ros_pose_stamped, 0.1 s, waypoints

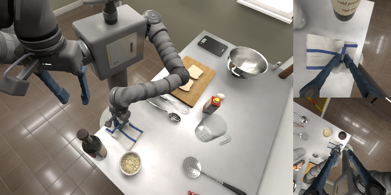R 365 -326 462, 4 -3 -100, -64 -77 0, 38. L 345 -214 28, 4 -17 -99, -97 -23 0, 12. Camera 630 -335 815, -36 39 -85, 64 76 8
right_pose: {position: {x: 0.3645, y: -0.3255, z: 0.4615}, orientation: {x: 0.939, y: -0.342, z: 0.026, w: 0.009}}
right_gripper: {position: 0.0380}
left_pose: {position: {x: 0.3451, y: -0.2136, z: 0.0283}, orientation: {x: 0.781, y: -0.619, z: 0.068, w: 0.053}}
left_gripper: {position: 0.0123}

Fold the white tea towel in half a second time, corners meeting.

right_pose: {position: {x: 0.3642, y: -0.3255, z: 0.4614}, orientation: {x: 0.940, y: -0.339, z: 0.028, w: 0.011}}
right_gripper: {position: 0.0390}
left_pose: {position: {x: 0.3554, y: -0.2109, z: 0.0283}, orientation: {x: 0.777, y: -0.624, z: 0.068, w: 0.054}}
left_gripper: {position: 0.0401}
